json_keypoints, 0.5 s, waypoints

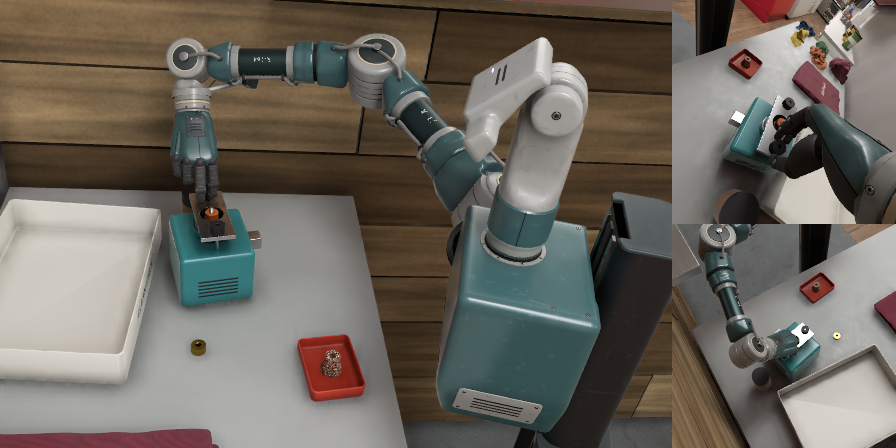R 546 -300 169, -1 1 -100, -39 92 1, 24, tips 19 24 125, 25 61 126, 6 65 127, -10 43 56, -22 41 51. Base. Camera 184 780 953, 9 -80 -59, -98 -19 11
{"arm": {"points": [547.6, -301.4, 288.8, 554.4, -320.7, 168.6, 537.2, -280.2, 169.2], "thumb": [18.8, 23.6, 124.6], "index": [25.4, 60.8, 125.8], "middle": [5.7, 64.5, 127.0], "ring": [-10.0, 43.2, 55.8], "little": [-21.9, 41.3, 51.1]}, "base": [0.0, 0.0, 0.000]}

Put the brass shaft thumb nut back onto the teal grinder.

{"arm": {"points": [545.4, -302.7, 289.5, 554.4, -325.4, 169.3, 534.4, -278.7, 169.8], "thumb": [15.3, 24.2, 124.6], "index": [23.3, 70.1, 125.2], "middle": [6.7, 69.5, 125.0], "ring": [-9.9, 40.4, 65.5], "little": [-21.3, 39.3, 57.4]}, "base": [-0.2, -0.1, -0.001]}
